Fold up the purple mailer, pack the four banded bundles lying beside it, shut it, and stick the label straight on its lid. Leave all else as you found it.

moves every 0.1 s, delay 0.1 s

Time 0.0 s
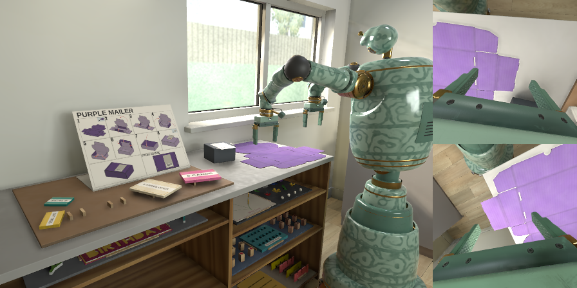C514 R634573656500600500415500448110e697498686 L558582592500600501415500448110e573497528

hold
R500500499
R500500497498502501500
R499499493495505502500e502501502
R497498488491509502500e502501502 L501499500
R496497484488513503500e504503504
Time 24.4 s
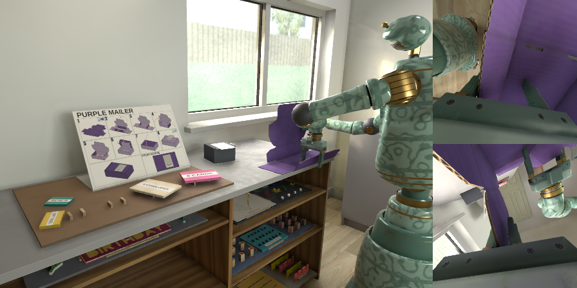C514 R614575648426505432566482427014e707570636 L616611596497600504433495574078e584541531

R499500500500500500486
R498501502
R496500502 L503509494
R498501501 L503496494
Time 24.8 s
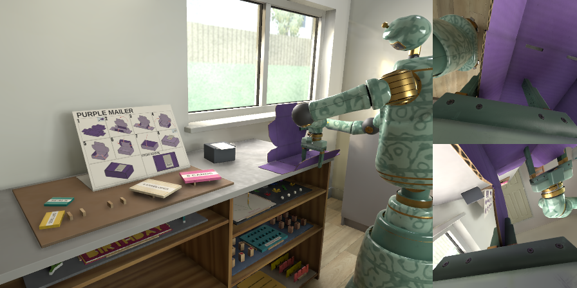C514 R613576649426505433566483427003e707569636 L616611596497600504433495574078e584541531

R500501499500500500500 L503480495
R501500498 L501466499
L502461499
R501500499 L501462499
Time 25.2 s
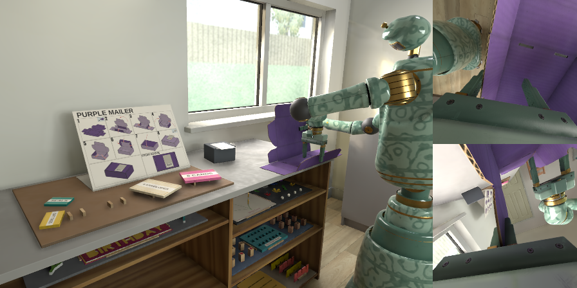C514 R613576649426505433565483426003e707569636 L617601595499600501433499574077e582536532

R501501498501499501500 L500466499
L500478499
L501491499
L501498500
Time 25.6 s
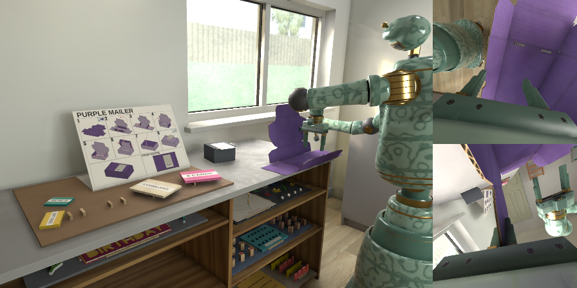C514 R613576648426505432566484427003e706569636 L617590594500600501433499574077e580526532

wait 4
R501500500
hold
hold
hold
L485500487505500499512
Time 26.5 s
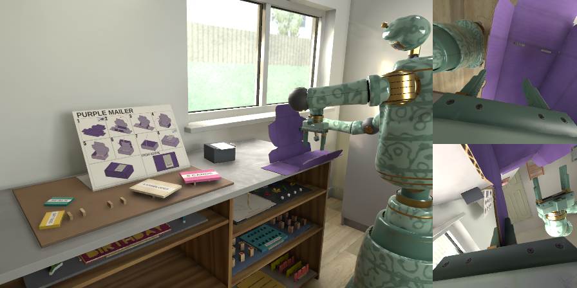C514 R613576649426505433566484427003e707569636 L617589594500600500433500574077e580526533

L469500474509500498500
R500500498 L462500468511499497500
L462499469511499497500
L463499470511499497500
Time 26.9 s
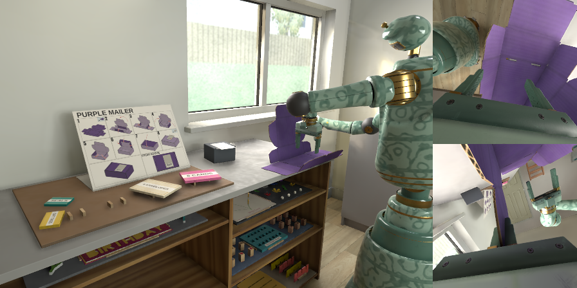C514 R613576648427505432566484427003e706569636 L604590584503599513432492573089e574528514

L463500471511499497500
L465503477510499495500
L467506487509500493500
L469511501509501490500
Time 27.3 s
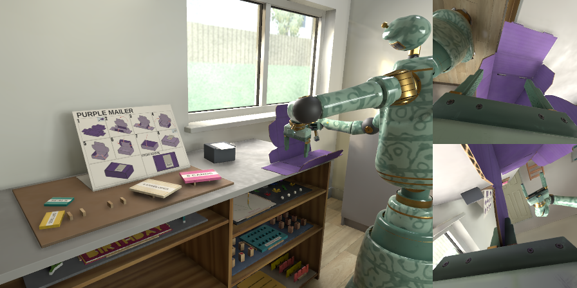C514 R613576648426505432566484427003e707569636 L588590573510595529431486571089e573530488

L472514512509501488500
L474515518509501487500
L475514521507501489500
L476511524504501493500
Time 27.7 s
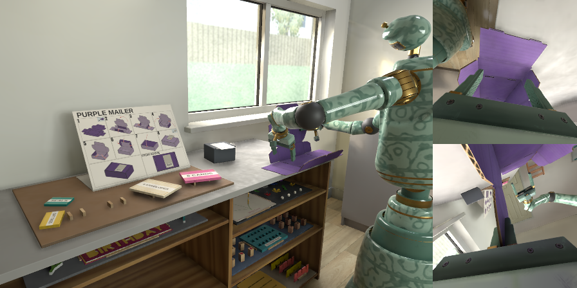C514 R613576649426505433566484427003e707569636 L576596578527588540430489570089e575535485

L479508527502500497500
L481505528
L486505528
L501505526
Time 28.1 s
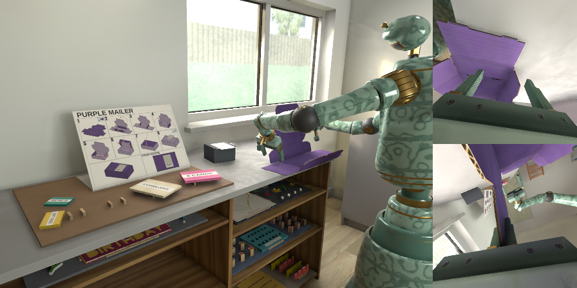C514 R613576649426505432566484427003e707569636 L567599590531585542429491570089e575540498

L517504521
L524501503
L526499486
L525499477
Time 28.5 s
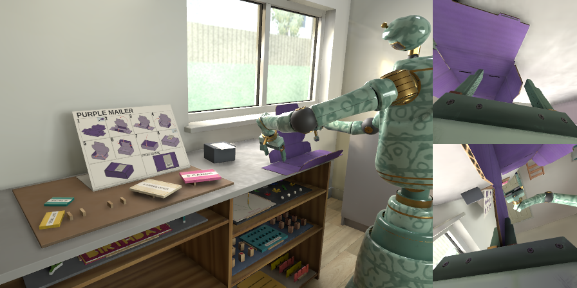C514 R613576649426505432566484427003e707569636 L573601594531585542429491570089e576541504

L526500478e498495475
L526499491497501502500e498494492
L526499505494501505500
L526500512493501507500
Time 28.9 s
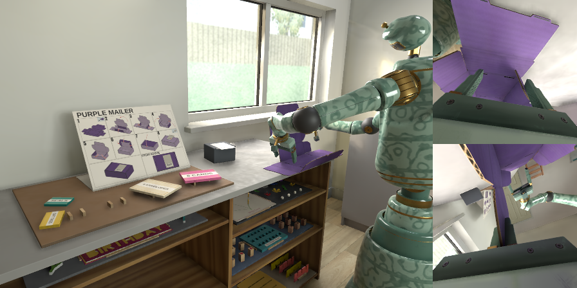C514 R613576648427505432567483427003e706569637 L583601588528587540430490570089e575540494

L525503512493500507500
L524506512493500508500
L522507514493501508500
L516504519493501508500
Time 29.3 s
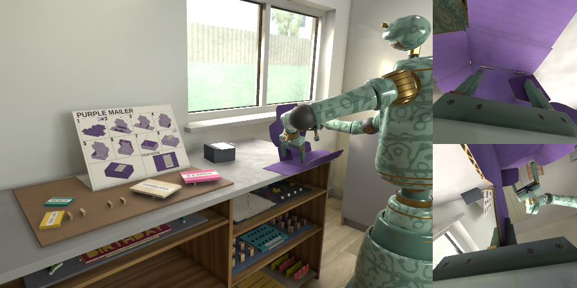C514 R613576649427505432566484427003e707569636 L594603594518594531431490571089e575539504

L510502523493500507500
L504503527494500507500
L499504526495501506500
L498503516497500503500
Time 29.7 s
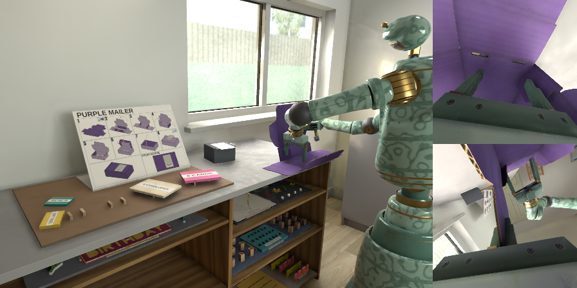C514 R613576649427505432566484427003e706569636 L597604604507597521432489573089e578538520

L499500503499500501500
L499497483
L497492467
L493481464501500499500
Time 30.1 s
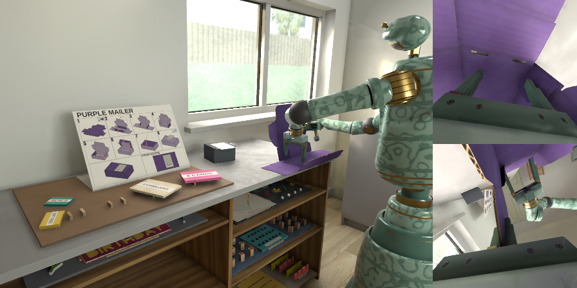C514 R613576649426505432566484427003e707569636 L596604602505598519432490573089e579537523

L489471469501500498500
L486464475501500498500
L485462479501500498500
L490474486
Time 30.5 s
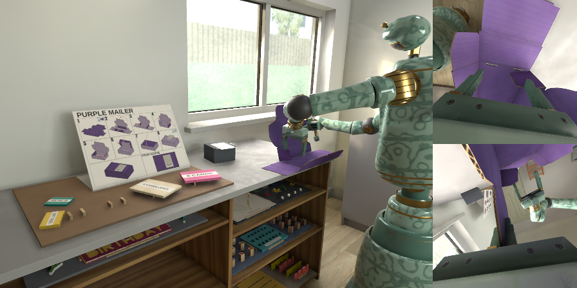C514 R613576649426505432566484427003e707569636 L591591590507598521432489573089e574531509

L495489493
hold
hold
hold
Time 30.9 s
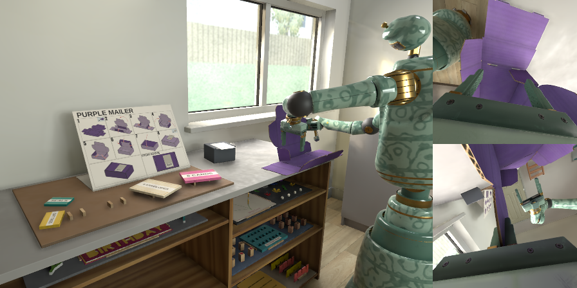C514 R613576649426505432566484427003e707569636 L589587587508597521432490573089e572527504

hold
L509504486500501499460
L517508472499501497460
L521510466499501496460
L520510466498501497460
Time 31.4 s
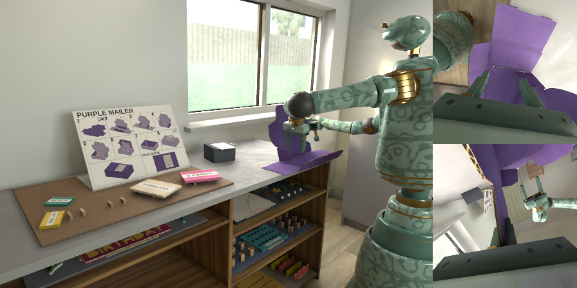C514 R613576649426505432566484427003e707569636 L593589581510597521432491573051e572528499

L520510466498501497460
L520509467498500496484
L520510467498501496500
L519512469
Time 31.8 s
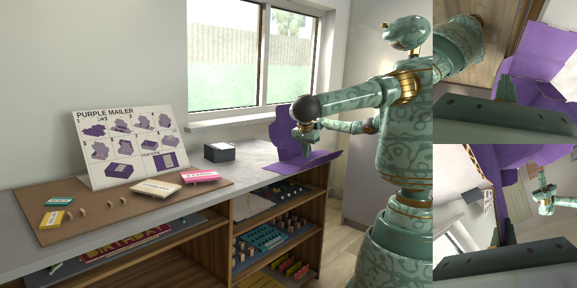C514 R613576649426505432566484427003e707569636 L601593567515597519433496574000e573530488

L513519484502499501500
L507527500506498505500
L503530507508498507500e505517501
L501528508508497508500
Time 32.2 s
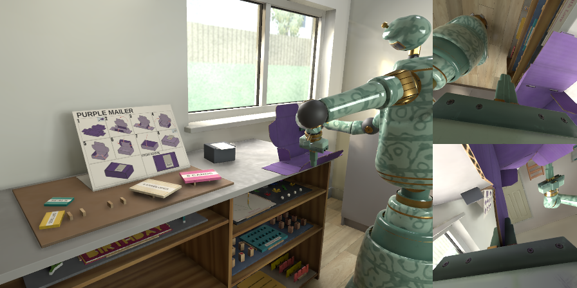C514 R613576649426505432566484427003e707569636 L607602560513597522432493573000e576534481

L493516509506497512500
L484503510505498516500
L480496511504498518500
L480494511505497518500
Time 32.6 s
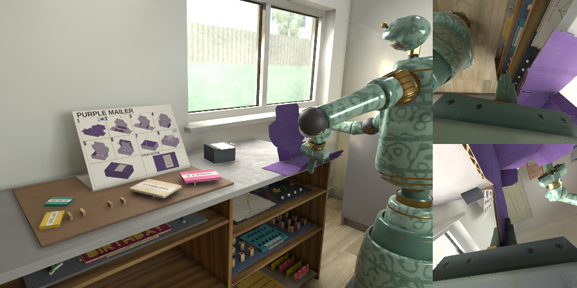C514 R613576649426505432566484427003e707569636 L604609564496595531433475569000e577539482

L483493511508498516500
L488491512510498514500
L491490513512498513500
L494489514511499511500
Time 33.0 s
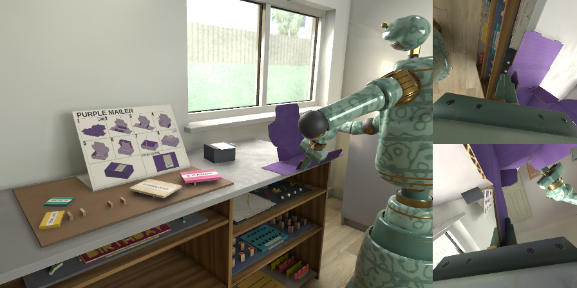C514 R613576649426505433566484427003e707570636 L596606569473588540439452563000e578542484

L501489518506500506500
L507490522501500501500
L511492524497500497500
L512494522493500493500e496496534
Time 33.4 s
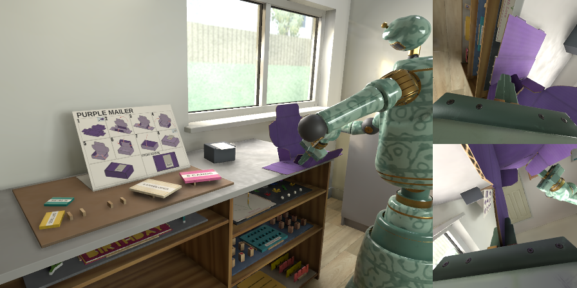C514 R613576648427505432566484427003e706569636 L596602576464580548444441558000e578546489

L513495518489501490500
L514497515487502489500
L519500514488502488500
L523503511489501489500
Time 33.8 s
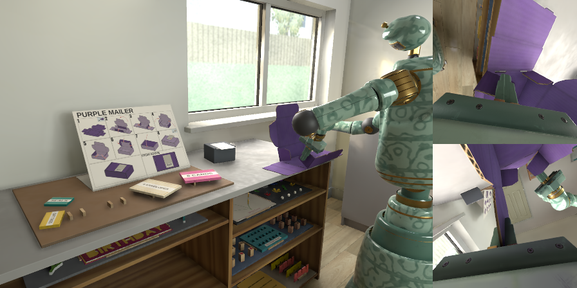C514 R613576649427505432566484427003e706569636 L602600584476590536438457566000e577543503

L527508505492501493500
L527511500495500496500
L517507499498500498500
L504501499
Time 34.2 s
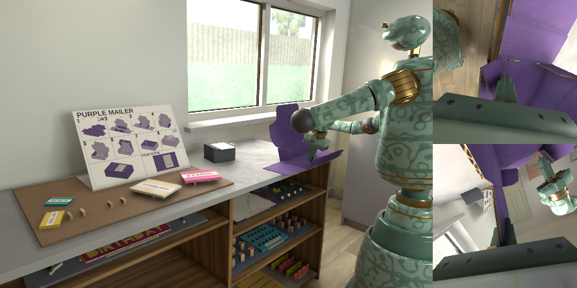C514 R613576649427505432567484427003e706569636 L612603587487596524435473571000e579544514

L486493497
L471486493
L468485483
L472488473501500499540
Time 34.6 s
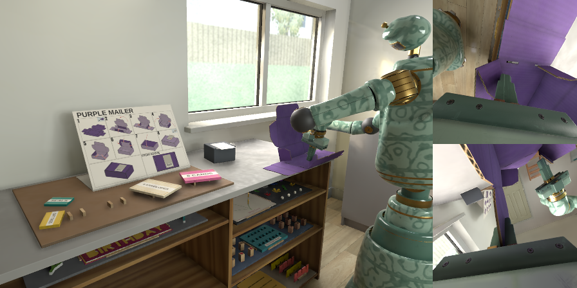C514 R613576649427505432566484427003e706569636 L608601586487596524434474571000e577542511

L479495469503499496540
L484501468505499492540
L486505469508499489540
L487508470509499487540
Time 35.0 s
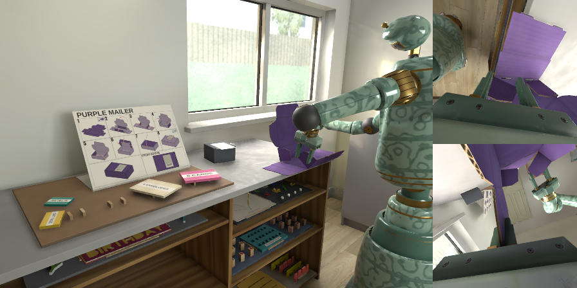C514 R613576649427505432566484427003e706569636 L598598574493596528432475569049e575538491

L487508471510499487531
L487507472510499487500
L488507472510499486500
L487507472510499486500
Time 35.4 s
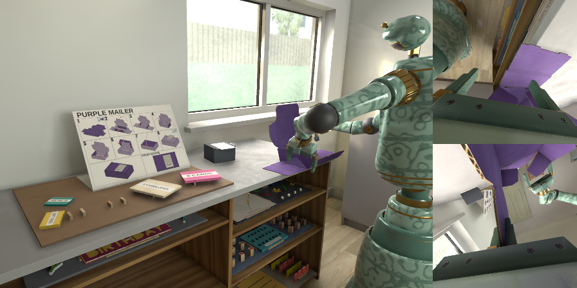C514 R613576649427505432566484427003e706569636 L592602561511590541427479565110e580534468

L486507472510499486500
L486507472510499487500
L487506472510499487500
L488505474509499488500
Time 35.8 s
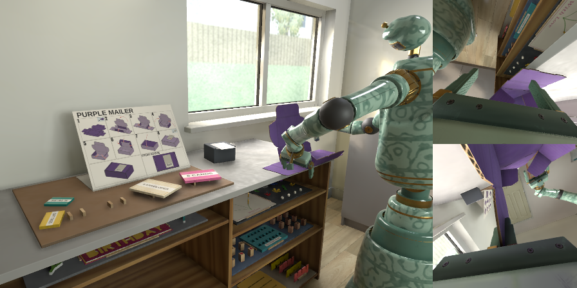C514 R613576649427505432566484427003e707569636 L586605549528579554422486561110e585529456

L492503484506499493500
L498501494503500497500
hold
hold
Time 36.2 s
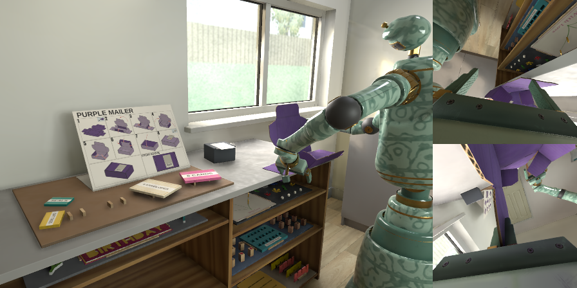C514 R613576649427505432566484427003e707569636 L582607541536570561420490559110e587528452

hold
hold
L503510502
L506521504
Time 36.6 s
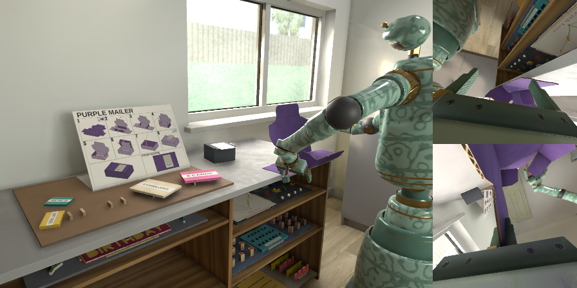C514 R613576649427505432566484427003e707569636 L582607542536570562420490559110e587528452

L507525505500499500500
L508523506
L515516513
L521505519
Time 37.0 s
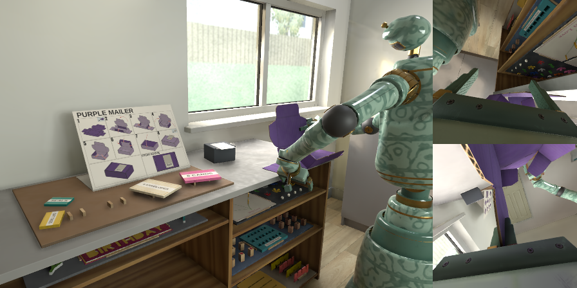C514 R613576649427505432566484427003e707569636 L586618544536570562420490559110e587534456

L516485515
L507468508
L506463508
L507464511
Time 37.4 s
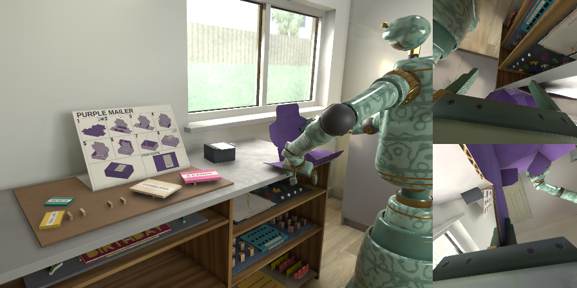C514 R613576649427505432566484427003e706569636 L591610550535570562419490558109e586534456

L508465516e496488501
L509467518e494490505
R500500499500500500500 L510472521500499501500
L510478523499496503500
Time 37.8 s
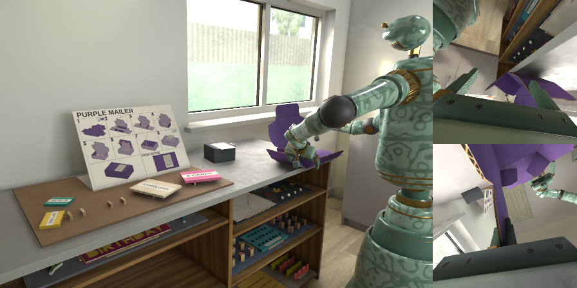C514 R613576649426505433566484426003e707569636 L595596556535570562419490558109e585528456

L511486523497492507500
L512493522496488510500
L512499519496487511500
L512504515497487512500
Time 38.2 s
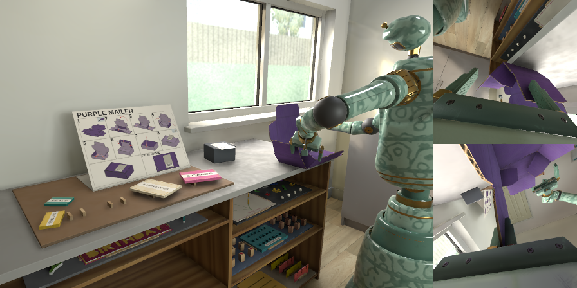C514 R613576649426505432566484427003e707570636 L599591566518577562414482547110e582529462

L511506512496487512500
L510506513495486512500
L507507515492487510500
R501500499 L504508517490488508497
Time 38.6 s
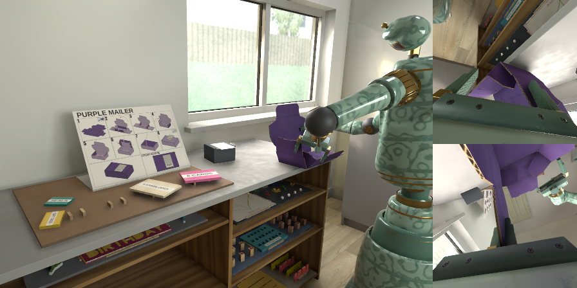C514 R613576649426505432566484427003e707570636 L604593572492581558410469531110e579538472

R503500497502500502500 L499505516491494505500
R504499495503500503500 L494501515493501502497
R505499493504500503500 L491498513495504500500
R506499492504500504500 L491498514495504500486
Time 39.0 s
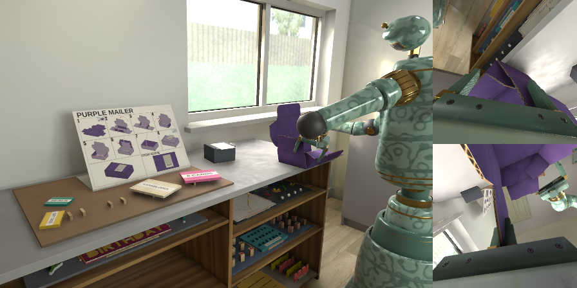C514 R614576648426505433566488426003e708571635 L603594579484587547410467529104e577543488

R506499492504499503500 L491497516495503503500
R506499493503499503500 L491496517495503506500
R506500493503499503500 L496495513498507509500
R506500492504499503500 L501495507502512510500
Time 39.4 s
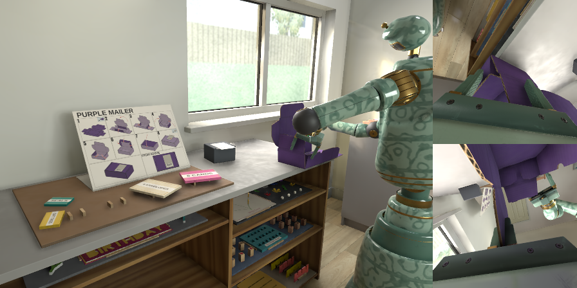C514 R617575645425505434566496425003e712574633 L599593585481589542414465536090e576542497

R506500492504499503500 L504495504504514511500
R506500492503499503500 L505496504503515510500
L505497505501517507500
L505498505499518504500
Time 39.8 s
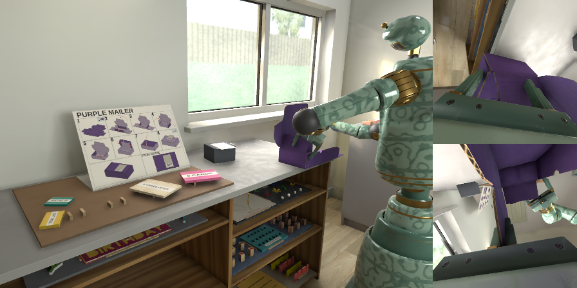C514 R619575642425505434566503425003e715576631 L601591587478584549430452552090e576542498

L505500505498518502500
L506501505497518502500
L505501505497518502500
L505501505496517501500
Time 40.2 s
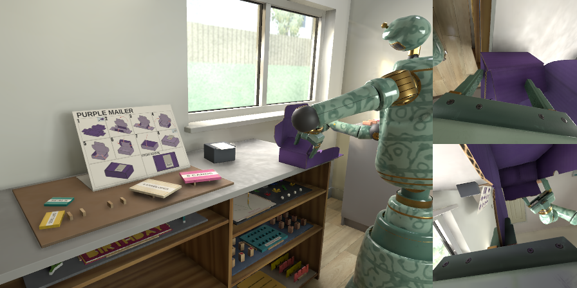C514 R619575642425505434566503425003e715577631 L603591589488586550447452570090e575540497

L505502505493515501500
L504504505489512501500
L504505504487510501500
L503505504487509501500
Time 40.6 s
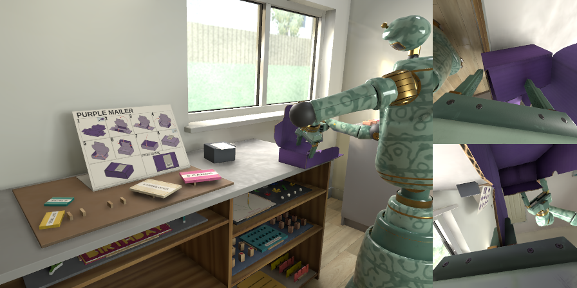C514 R619575642425505434566503425003e715577631 L604592591496591540463461585090e574536503

L501505503488504501500
L499504501490498500500
L498504500491495500500
L498505500490495500500
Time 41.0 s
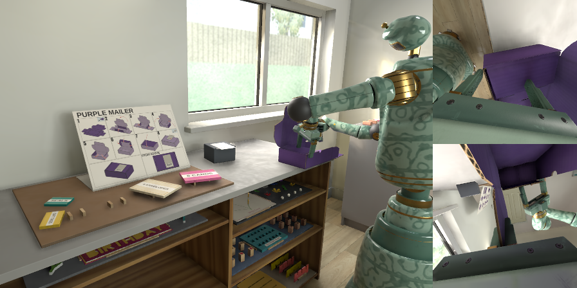C514 R619575642425505434566503425003e715577631 L605594592497597525466476591090e575533513

L497507500488494499500
L497509500486493498500
L496511499487492497500
L496512499489491496500
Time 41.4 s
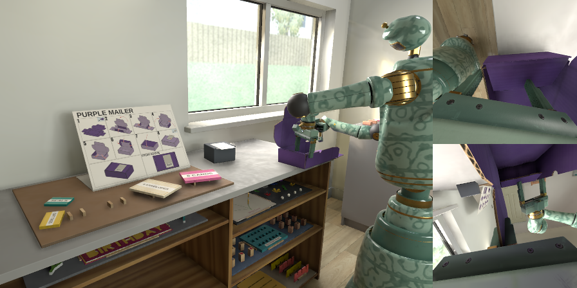C514 R619575642425505435566503425003e715577631 L604596592497600507458493591089e576531521

L494513497491487496500
L495514496495485498510
L504516494498492502500
L514516492500503505500
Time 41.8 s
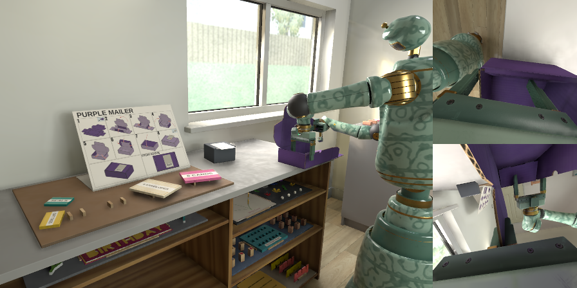C514 R619575642425505434566503425003e715577631 L603601591501600497444503583100e578531526

L511510493501511506500
L500504495500516505500
L494502495499518504500
R501500500 L493502496498518504500
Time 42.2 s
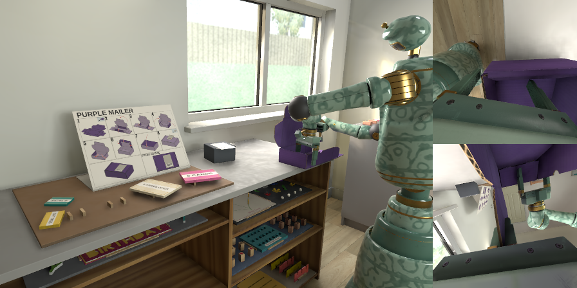C514 R619575642425505434566503425003e715577631 L605605589493600498460499592100e579533526

L493502497499518505500
L493502497499518505500
L493501496499518504500
L493501497499518504497
